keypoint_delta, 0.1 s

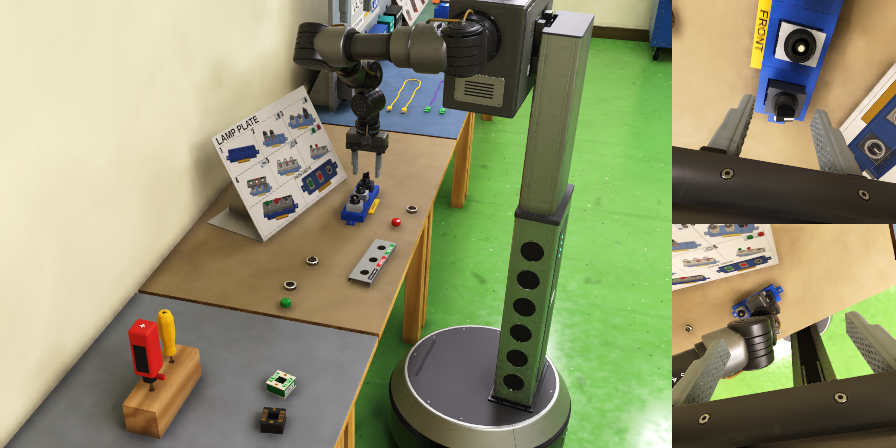R 50 665 2183, 0 100 0, 53 0 85, 110. L 81 1085 2070, -1 100 0, -96 -1 29, 54. Base. Camera 1166, 0 52 85, 100 0 0

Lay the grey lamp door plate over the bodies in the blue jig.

R500500499 L499486449486500506517499494 B500500500
